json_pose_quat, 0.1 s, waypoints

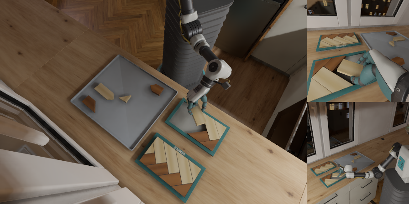R 602 -324 66, 51 -6 -86, -10 -100 1, 30, tips 15 14 124, 15 74 126, 6 45 63, -10 42 56, -22 42 51. Base. Camera 803 -625 851, -38 15 -91, 38 93 -1
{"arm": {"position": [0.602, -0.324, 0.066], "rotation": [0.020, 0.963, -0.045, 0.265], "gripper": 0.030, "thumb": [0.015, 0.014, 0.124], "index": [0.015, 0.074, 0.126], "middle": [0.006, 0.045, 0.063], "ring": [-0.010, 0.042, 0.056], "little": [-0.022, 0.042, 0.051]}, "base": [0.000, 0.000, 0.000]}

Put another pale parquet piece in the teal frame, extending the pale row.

{"arm": {"position": [0.626, -0.315, 0.062], "rotation": [0.039, 0.959, -0.103, 0.262], "gripper": 0.016, "thumb": [0.016, 0.024, 0.123], "index": [0.016, 0.065, 0.124], "ring": [-0.010, 0.041, 0.057], "little": [-0.021, 0.041, 0.051]}}
